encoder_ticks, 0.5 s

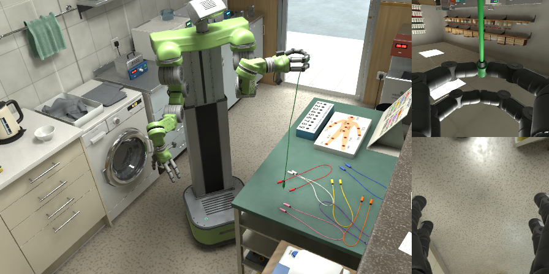R joints 26 -35 91 59 114 157 58, 397 -343 940, -2 3 -100, 87 48 0, 126, tips 18 -74 147, 18 74 147, -18 74 147, -18 -74 147. L joints -18 52 57 27 -58 -126 -3, 583 286 1486, 4 100 0, -100 4 0, 6, tips 19 12 131, 18 -10 131, -18 -6 129, -18 6 130. Torso joints 717. Base. Camera 1818 -434 2111, -80 18 -57, 27 96 -9
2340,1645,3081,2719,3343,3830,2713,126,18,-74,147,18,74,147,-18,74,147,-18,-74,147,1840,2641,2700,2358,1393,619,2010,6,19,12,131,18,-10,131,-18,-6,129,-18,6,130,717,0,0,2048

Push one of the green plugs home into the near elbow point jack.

2339,1645,3081,2719,3343,3830,2713,126,18,-74,147,18,74,147,-18,74,147,-18,-74,147,1840,2641,2700,2358,1393,619,2010,0,18,8,128,17,-3,127,-18,-1,126,-18,1,126,717,0,0,2048
